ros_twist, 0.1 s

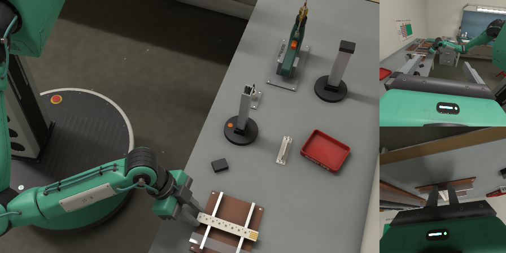R 605 -441 27, 63 -11 -77, 19 98 1, 24. L 518 80 287, -15 -99 -7, -98 15 -10, 110. Camera 663 -932 1157, -9 55 -83, 99 17 1

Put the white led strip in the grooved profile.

right_twist: {linear: {x: 0.004, y: 0.002, z: 0.048}, angular: {x: -0.04, y: 0.00, z: 0.00}}
right_gripper: {position: 0.018}
left_twist: {linear: {x: 0.000, y: 0.000, z: 0.000}, angular: {x: 0.00, y: 0.00, z: 0.00}}
left_gripper: {position: 0.110}
